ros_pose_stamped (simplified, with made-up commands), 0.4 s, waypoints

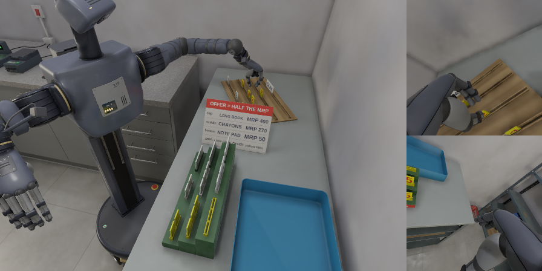R 369 -360 1154, 0 0 -100, 98 -17 0, 96, tips 15 -12 123, 21 106 124, 4 106 125, -13 107 122, -28 104 102. L 320 653 1016, 1 1 -100, -64 -77 -1, 16, tips 15 -31 124, 24 -62 125, 6 -62 125, -10 -40 66, -21 -39 59. Base. Camera 884 -344 1641, -51 55 -66, 74 67 -1
right_pose: {position: {x: 0.3693, y: -0.3596, z: 1.1544}, orientation: {x: 0.766, y: 0.642, z: 0.000, w: 0.001}}
right_gripper: {position: 0.0960}
right_thumb: {thumb_x: 0.0150, thumb_y: -0.0120, thumb_z: 0.1231}
right_index: {index_x: 0.0211, index_y: 0.1056, index_z: 0.1242}
right_middle: {middle_x: 0.0040, middle_y: 0.1063, middle_z: 0.1253}
right_ring: {ring_x: -0.0125, ring_y: 0.1067, ring_z: 0.1216}
right_little: {little_x: -0.0281, little_y: 0.1044, little_z: 0.1022}
left_pose: {position: {x: 0.3200, y: 0.6534, z: 1.0163}, orientation: {x: -0.941, y: 0.339, z: -0.004, w: 0.005}}
left_gripper: {position: 0.0159}
left_thumb: {thumb_x: 0.0145, thumb_y: -0.0310, thumb_z: 0.1244}
left_index: {index_x: 0.0236, index_y: -0.0619, index_z: 0.1250}
left_middle: {middle_x: 0.0064, middle_y: -0.0620, middle_z: 0.1251}
left_ring: {ring_x: -0.0100, ring_y: -0.0403, ring_z: 0.0659}
left_little: {little_x: -0.0210, little_y: -0.0389, little_z: 0.0595}
base: {forward: 0.0000, left: 0.0000, turn_left: 0.000}

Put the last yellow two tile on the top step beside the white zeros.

right_pose: {position: {x: 0.3691, y: -0.3593, z: 1.1549}, orientation: {x: 0.764, y: 0.645, z: 0.001, w: 0.000}}
right_thumb: {thumb_x: 0.0149, thumb_y: -0.0120, thumb_z: 0.1231}
left_pose: {position: {x: 0.3023, y: 0.7017, z: 0.9504}, orientation: {x: -0.947, y: 0.322, z: -0.002, w: 0.010}}
left_thumb: {thumb_x: 0.0145, thumb_y: -0.0311, thumb_z: 0.1244}
left_index: {index_x: 0.0234, index_y: -0.0624, index_z: 0.1248}
left_middle: {middle_x: 0.0063, middle_y: -0.0625, middle_z: 0.1251}
left_ring: {ring_x: -0.0101, ring_y: -0.0402, ring_z: 0.0654}
left_little: {little_x: -0.0214, little_y: -0.0391, little_z: 0.0591}
base: {forward: 0.0000, left: -0.0001, turn_left: 0.001}
